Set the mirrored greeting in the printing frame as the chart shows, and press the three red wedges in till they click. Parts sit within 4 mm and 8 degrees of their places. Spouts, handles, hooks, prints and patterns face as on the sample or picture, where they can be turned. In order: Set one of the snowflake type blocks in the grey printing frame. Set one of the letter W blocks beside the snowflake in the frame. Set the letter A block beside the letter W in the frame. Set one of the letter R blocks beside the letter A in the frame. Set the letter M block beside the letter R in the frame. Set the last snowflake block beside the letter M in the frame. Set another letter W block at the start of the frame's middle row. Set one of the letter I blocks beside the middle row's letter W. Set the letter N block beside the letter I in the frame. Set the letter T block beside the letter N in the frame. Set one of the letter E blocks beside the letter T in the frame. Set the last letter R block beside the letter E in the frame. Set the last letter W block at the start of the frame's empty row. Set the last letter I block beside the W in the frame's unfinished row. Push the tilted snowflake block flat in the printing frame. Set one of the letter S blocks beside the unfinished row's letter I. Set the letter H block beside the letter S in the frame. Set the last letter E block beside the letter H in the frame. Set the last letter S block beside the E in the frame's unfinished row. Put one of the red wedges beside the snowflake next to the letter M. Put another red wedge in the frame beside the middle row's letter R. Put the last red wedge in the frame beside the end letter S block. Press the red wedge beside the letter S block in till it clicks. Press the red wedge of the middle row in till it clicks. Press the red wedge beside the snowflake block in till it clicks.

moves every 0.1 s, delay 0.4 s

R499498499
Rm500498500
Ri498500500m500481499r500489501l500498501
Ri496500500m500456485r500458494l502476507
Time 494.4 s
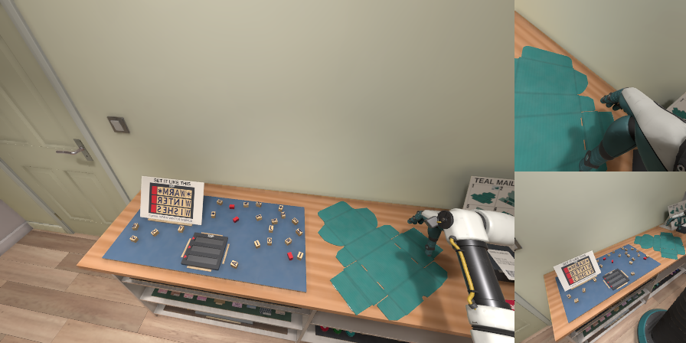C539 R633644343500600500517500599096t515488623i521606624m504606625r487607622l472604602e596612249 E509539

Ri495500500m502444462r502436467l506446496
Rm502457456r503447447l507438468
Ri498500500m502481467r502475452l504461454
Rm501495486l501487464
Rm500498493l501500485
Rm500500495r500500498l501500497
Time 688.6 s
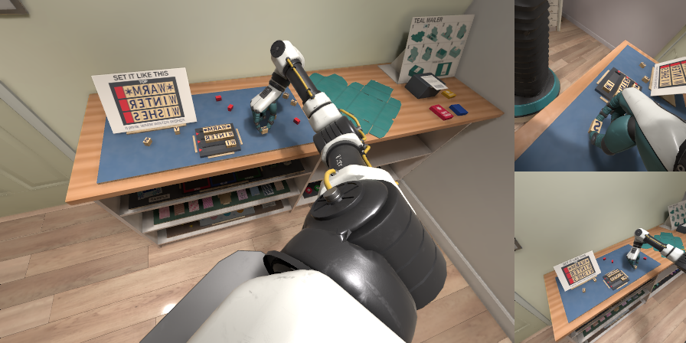C556 R516627384509598481411500455009t515530624i515562625m506545562r490542556l478541551e555585332 E453552

hold
hold
Rt501513496i502488496r500501500
R500497498t500504499i500496499
R500496498t500499500i500501500r500499500
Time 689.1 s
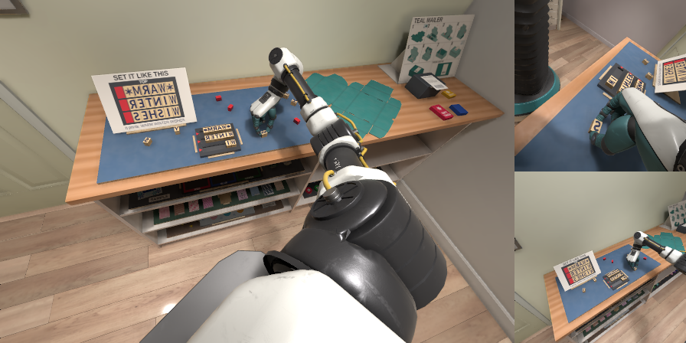C556 R516631384509598482411500455009t515530624i515562625m506545562r490542556l478541551e554587331 E453552

R500493498t500497500i500503500r500499500
R500485498t500495500i500505500
R500477499500502500500t500494500i500506500m500499505r500499504l500500503
R496476503502512499500t500496500m500499506l500499503
R490481507504523498500m500500506r500499507l501498506
R485488510505533497500m500501504r500499505l500499504
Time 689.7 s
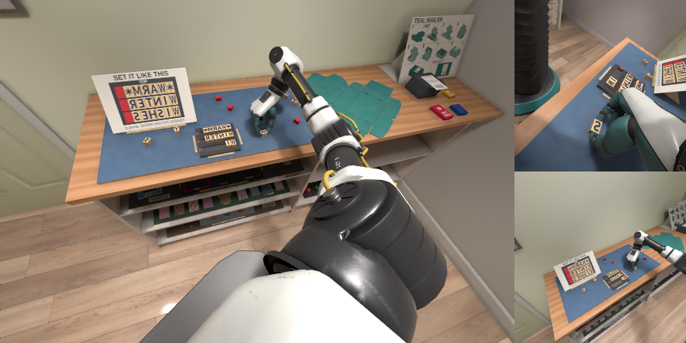C556 R516630384509598482411500455013t515527624i515565625m506545562r490542556l478541551e555586331 E453552

R483493512504538496500m500501503r500500504l500500503
R483496512502540497500m500500502r500500502l500500502
R484497512501540497500m500500502r500500502
R485497512501539498500m500500502
R487497510501537498500m500500502l501500501
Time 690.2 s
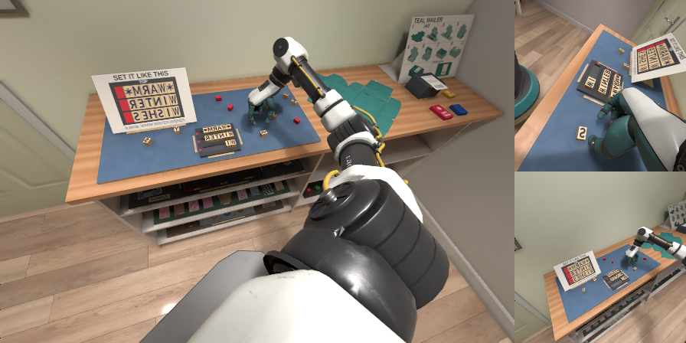C556 R511622388507598484401505488020t515523624i515571625m506545569r490540563l478539557e563581330 E453552

R489498509500536498500
R490498507499536499500
R491498506499537500500m500499501l500500501
R493498505499538500500
R495498503499539500500m500499501
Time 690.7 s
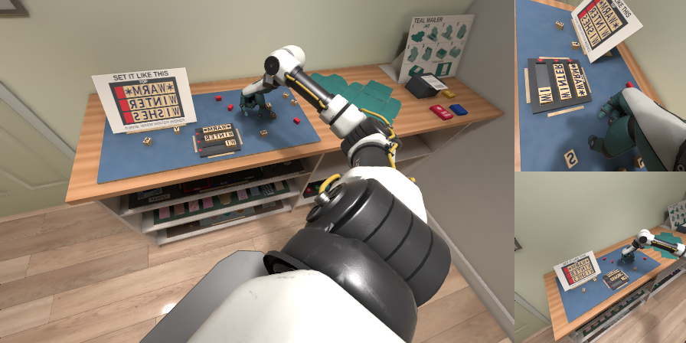C556 R504621395500598482418511556020t515523624i515571625m506545572r490540566l479539559e571581326 E453552

R497498501499541501500m500500501
R501498499499542502500m500500501
R504498496500542503500
R507498493501542504500
R510499490502542504500
